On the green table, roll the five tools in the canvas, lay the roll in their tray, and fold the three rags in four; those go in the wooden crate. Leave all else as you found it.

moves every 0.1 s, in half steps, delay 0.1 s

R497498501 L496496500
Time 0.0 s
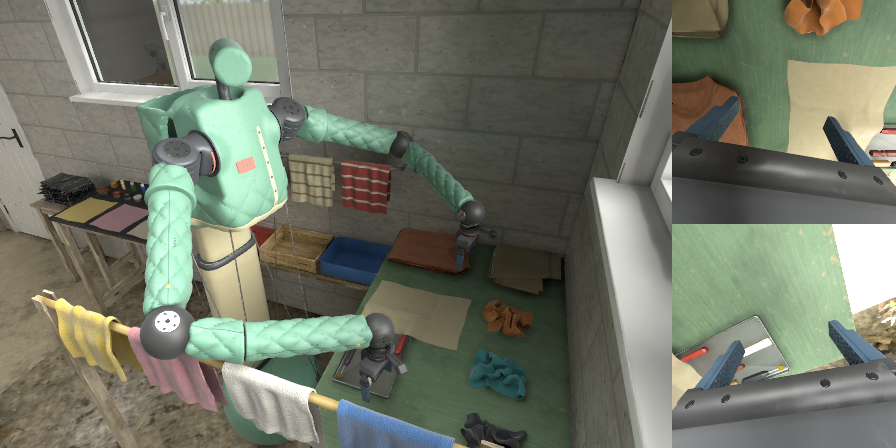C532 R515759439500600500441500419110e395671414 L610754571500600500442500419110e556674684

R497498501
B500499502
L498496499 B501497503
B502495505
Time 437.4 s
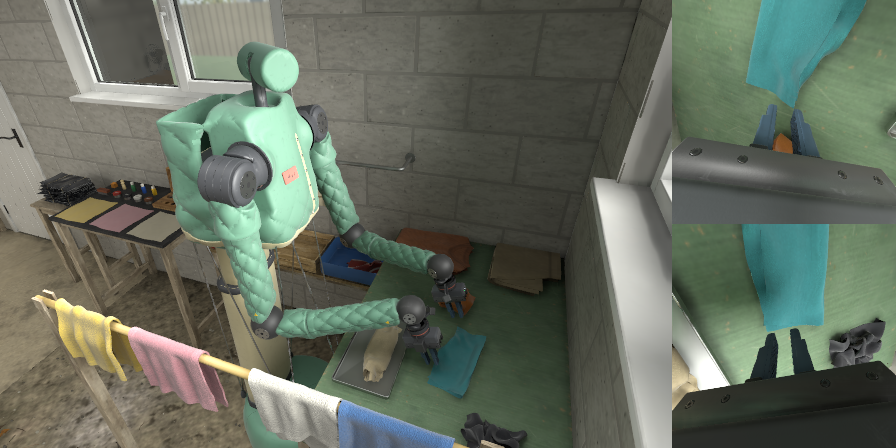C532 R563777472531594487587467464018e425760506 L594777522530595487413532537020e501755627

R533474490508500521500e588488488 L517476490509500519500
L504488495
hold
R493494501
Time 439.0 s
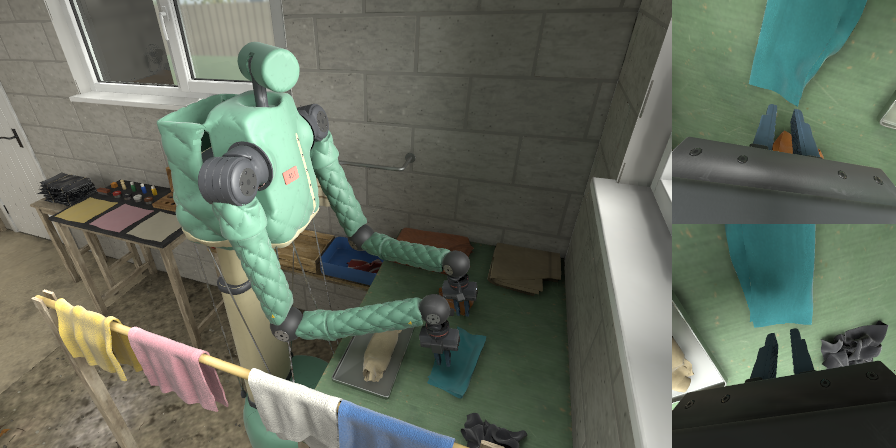C532 R571773464519598491590479463018e444758499 L597774520519598492410521538020e510752619

R522488429498500499500
R521488431e535488459
R520488433499500497500e536488463
R520486433499500497500
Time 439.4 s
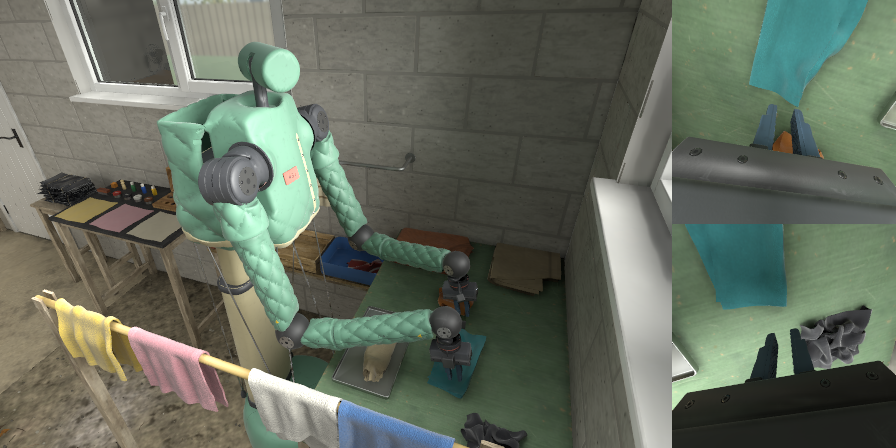C532 R576771449520598491590478463018e450756491 L597774520519598492410521538020e510752619

R520488433496500498500
R523488431
R523490431
R521488431498502499500
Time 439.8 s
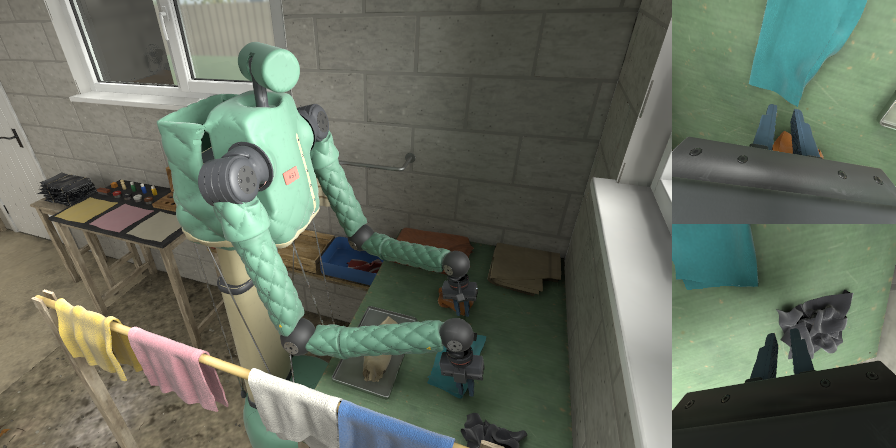C532 R580770436520597489590477464018e454754484 L597774520519598492410521538020e510752619

R520488433e536480461
R520486434496500498500e537478464
R518488443
R510490467
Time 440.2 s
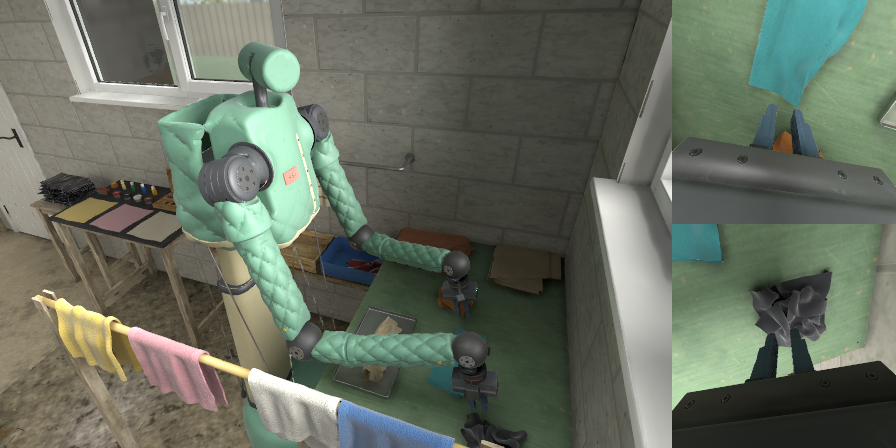C532 R585768421521597488590476463018e461749474 L597774520519598492410521538020e509752619

hold
hold
hold
hold
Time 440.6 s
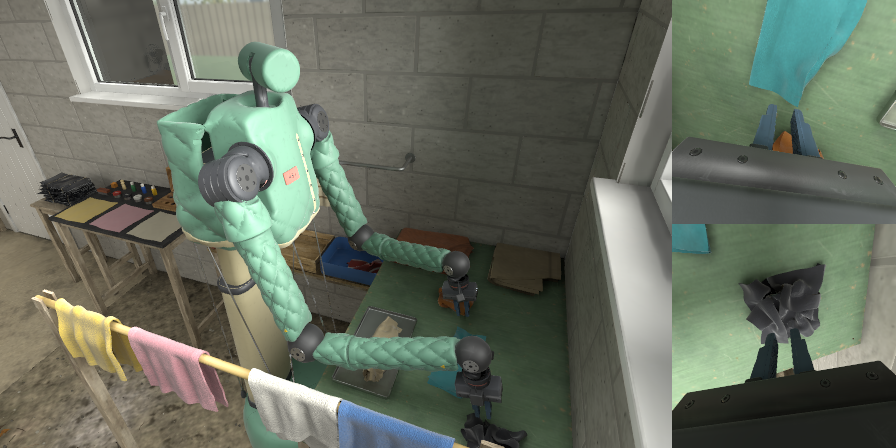C532 R585767419521597487590476463018e461749473 L597774520519598492410521538020e509752619

hold
R498496504
R498494506
hold
hold
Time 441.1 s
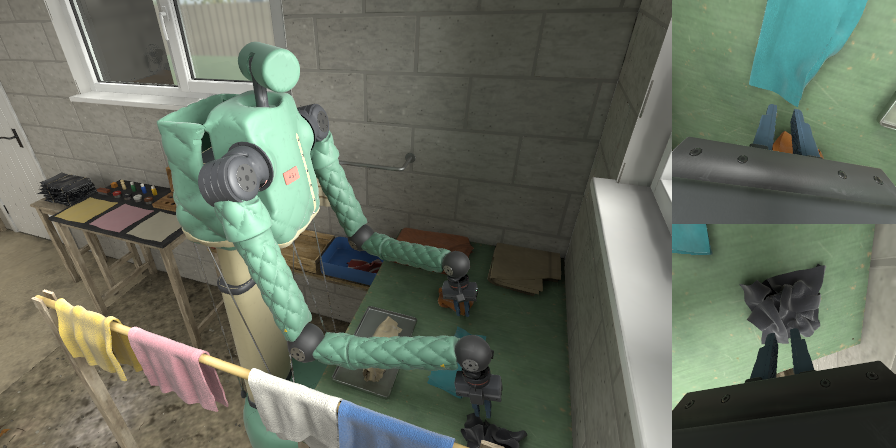C532 R585767420521597487590476463018e461749473 L597774520519598492410521538020e509752619

hold
Le516494503
Le540484524
Le560476539
Le567470542
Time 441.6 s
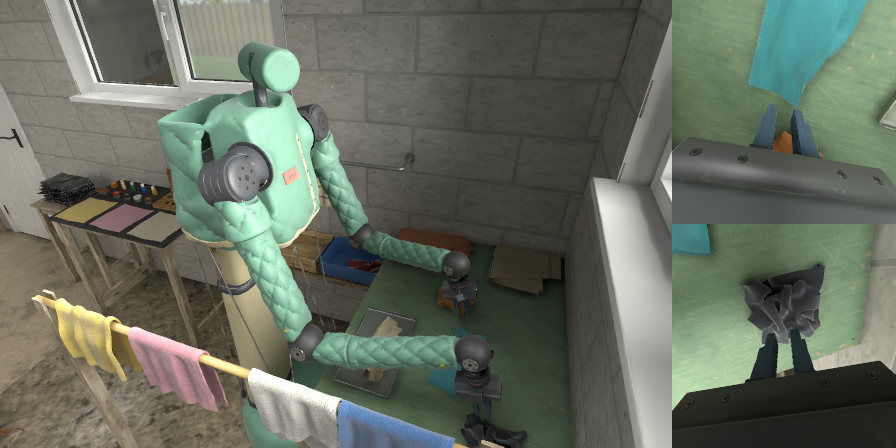C532 R585767420521597487590476463018e461749473 L597774520519598492410521538020e512751622

L499496502e567466542
R499496502 Le568462540
Le565460537
Le565458532
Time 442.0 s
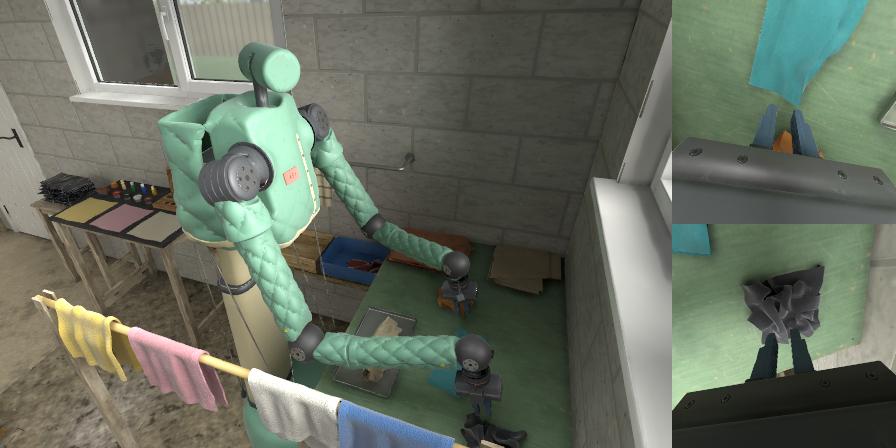C532 R585767420521597487590476464018e461749473 L597774520520598492410521538020e525745632

Le564456529
Le562456527
Le562454522
Le561452520
